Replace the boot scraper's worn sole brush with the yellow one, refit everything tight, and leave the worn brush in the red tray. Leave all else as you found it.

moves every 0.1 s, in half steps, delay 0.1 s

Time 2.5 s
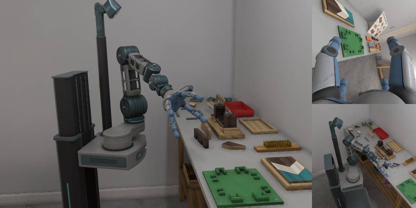C512 R528582560543541420425467443161t500407658i593500658m500593658r407500658e462526667

hold
R500494500
R500482500e500482500
R500464500e500464500
R500452500e500454500
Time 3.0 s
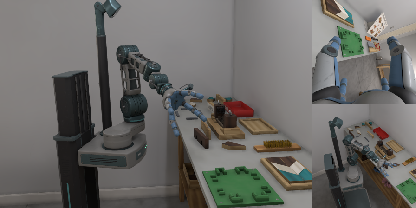C512 R528578560543541420425467443161t500407658i593500658m500593658r407500658e462523667

R500446500e497456504
R500450500e499458503
R499458498e500458500
R500464500e503458496
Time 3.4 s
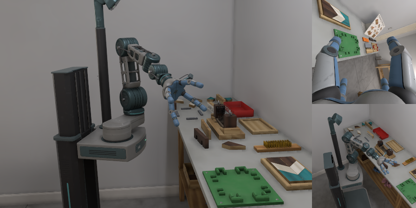C512 R528566560543541420425467443161t500407658i593500658m500593658r407500658e462514667

R500474500e503460494
hold
hold
hold
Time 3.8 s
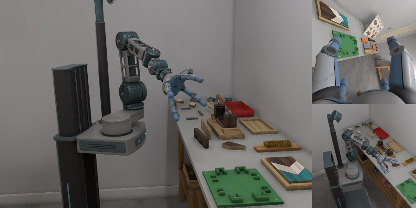C512 R528564560543541420425467443161t500407658i593500658m500593658r407500658e462509667

hold
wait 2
R503500501
R509500504499496503500
R519500510499492507500
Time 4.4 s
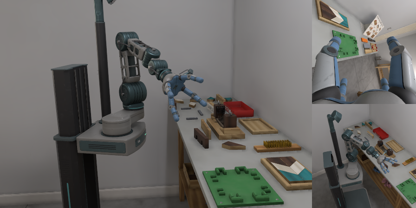C512 R529564561544541420426466442161t500407658i593500658m500593658r407500658e462509667

R532500517499488510500
R542500523496482514500
R552502529496478518500e508502498
R561502537494474522500e510502497
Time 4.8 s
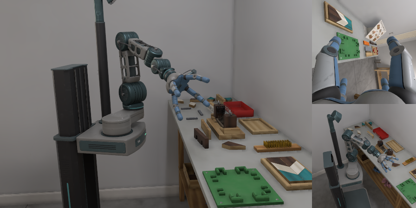C512 R536564564548544424435460436161t500407658i593500658m500593658r407500658e463509666

R570502546493468524500e508500493
R573502556491462525500e506500490
R577500563490458528500e506502490
R581502570487456530500
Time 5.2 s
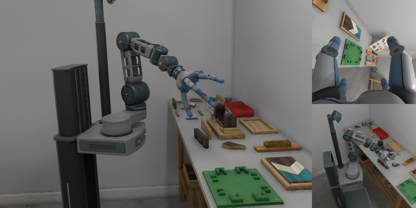C512 R553565577558550436465444425161t500407658i593500658m500593658r407500658e464509664

R580502577485452531500
R577502588483446532500
R574500594479442532500e505502477
R569500597476440531500e503504471
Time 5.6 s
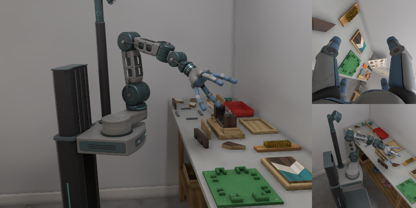C512 R570565596567557452509430429161t500407658i593500658m500593658r407500658e466509660

R561502596476438531500e505504468
R551500607475436529500e508504468
R541498610474434528500e505502468
R532498605473432526500e506502465
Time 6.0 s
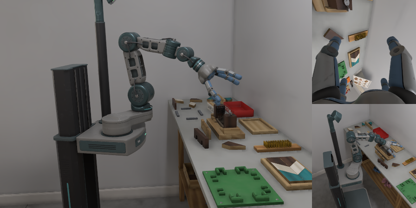C512 R580566616570565470548426453161t500407658i593500658m500593658r407500658e467509653

R521498605471430522500e505502463
R510498602470430521500e505502463
R501496598471432518500e506502460
R491496592472434515500e506502460
